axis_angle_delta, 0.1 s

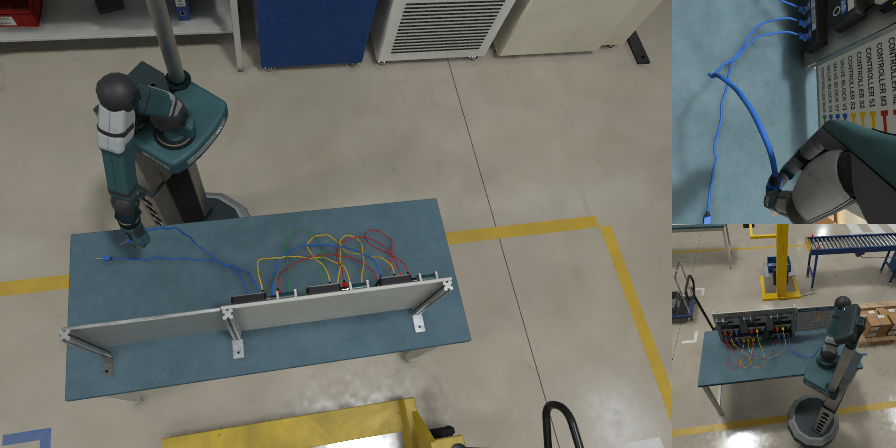R 122 -351 1173, -54 -16 -82, 83 -23 -50, 0, tips 15 37 124, 16 59 125, 7 45 63. Base. Camera 848 -584 2802, -10 37 -92, 85 51 11

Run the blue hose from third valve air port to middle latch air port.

position: 5.2 2.5 1.5; rotation: 0.14 0.05 0.99 9.3; thumb: 0.4 3.2 -1.6; index: 0.7 -3.2 -1.7; middle: 0.0 0.0 0.0
base: 0.0 0.0 0.0
